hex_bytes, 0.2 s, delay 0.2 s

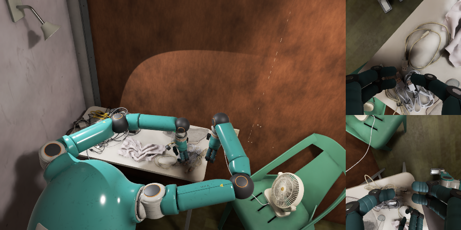R 252 1078 927, 0 100 0, -46 0 -89, 27, tips 0 -22 129, 12 21 131, -12 21 131. L 97 1182 1001, 0 100 0, -48 0 88, 22, tips 0 20 130, 12 -19 131, -12 -19 130. Camera 1249, 4 66 75, 100 -6 0

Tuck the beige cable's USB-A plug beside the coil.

7FF800800800800800C9E8008008008008008008008008007DF80A8B5800800800D29800800800800800800800800800
